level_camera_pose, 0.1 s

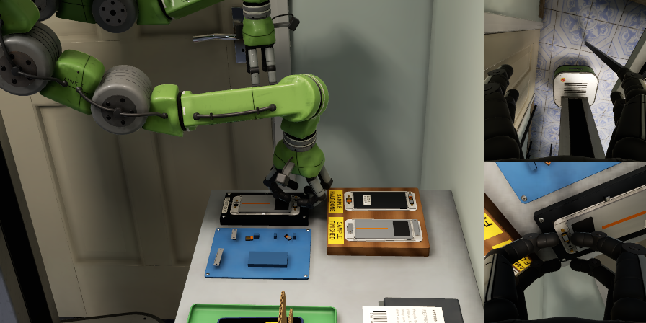R 54 745 1115, -4 97 23, -90 -14 41, 12, tips 18 -14 131, 18 14 130, -18 13 130, -18 -14 130. L -3 612 1402, 0 100 0, 9 0 -100, 126, tips 18 74 147, 18 -74 147, -18 -74 147, -18 74 147. Camera 780, -4 51 86, 100 8 0
R513686529496597523410486541012t500500500i500500500m500500500r500500500 L499653601500600500509500400126t500500500i500500500m500500500r500500500

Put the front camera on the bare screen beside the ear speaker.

R514686525505597523425489565012
